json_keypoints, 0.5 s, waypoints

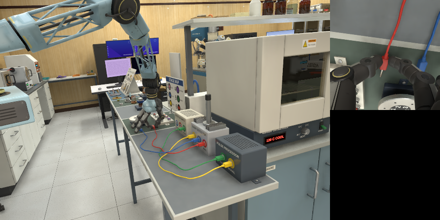R 796 204 873, 5 15 -99, -97 25 -2, 8, tips 0 -16 174, 30 117 163, 0 15 176, -30 118 163. Camera 99 -828 1308, 59 76 -27, 78 -62 -8
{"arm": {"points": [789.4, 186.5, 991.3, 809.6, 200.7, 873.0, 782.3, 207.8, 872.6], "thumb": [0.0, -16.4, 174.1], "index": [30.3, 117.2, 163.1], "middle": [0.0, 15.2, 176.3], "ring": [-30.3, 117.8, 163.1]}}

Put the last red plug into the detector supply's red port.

{"arm": {"points": [788.0, 185.9, 1010.1, 804.7, 199.4, 891.6, 785.9, 206.2, 891.4], "thumb": [0.0, 4.7, 165.2], "index": [30.3, 101.8, 173.5], "middle": [0.0, -17.9, 159.3], "ring": [-30.3, 104.8, 172.3]}}
